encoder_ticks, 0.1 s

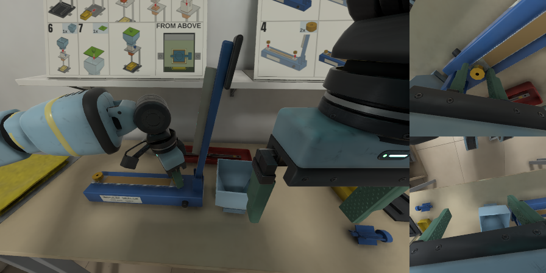R joints 157 35 -76 122 -52 101 -86, 346 -119 988, 0 0 -100, 0 100 0, 110. L joints 138 29 -92 100 102 -85 14, 525 83 828, 0 -13 -99, 83 55 -7, 36. Torso joints 232. Base. Camera 256 0 1151, 84 0 -54, 0 -100 0
3833,2444,1184,3436,1452,3201,1071,110,3615,2383,1002,3185,3204,1086,2206,36,232,0,0,2048

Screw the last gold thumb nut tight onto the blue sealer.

3831,2444,1183,3437,1450,3200,1071,110,3631,2384,976,3186,3219,1109,2498,36,234,0,0,2048
